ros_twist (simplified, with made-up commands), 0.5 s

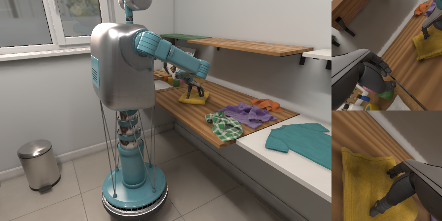R 503 1 802, 0 0 -100, 99 -11 0, 96, tips 15 -8 124, 21 105 125, 4 103 125. L 464 262 933, 17 -5 -98, -93 33 -17, 23, tips 15 -28 124, 21 -67 126, 4 -66 125. Base. Camera -347 -1118 1328, 44 80 -41, 87 -49 -2

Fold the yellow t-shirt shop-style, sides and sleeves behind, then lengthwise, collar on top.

right_twist: {linear: {x: -0.024, y: -0.001, z: 0.000}, angular: {x: 0.00, y: 0.00, z: 0.38}}
right_gripper: {position: 0.090}
right_thumb: {thumb_x: 0.002, thumb_y: 0.018, thumb_z: 0.004}
right_index: {index_x: -0.002, index_y: -0.017, index_z: 0.009}
right_middle: {middle_x: -0.001, middle_y: -0.005, middle_z: -0.001}
left_twist: {linear: {x: 0.000, y: 0.000, z: 0.000}, angular: {x: 0.00, y: 0.00, z: 0.00}}
left_gripper: {position: 0.023}
left_thumb: {thumb_x: 0.000, thumb_y: 0.000, thumb_z: 0.000}
left_index: {index_x: 0.000, index_y: 0.000, index_z: 0.000}
left_middle: {middle_x: 0.000, middle_y: 0.000, middle_z: 0.000}
cmd_vel: {linear: {x: 0.000, y: 0.000}, angular: {z: 0.000}}
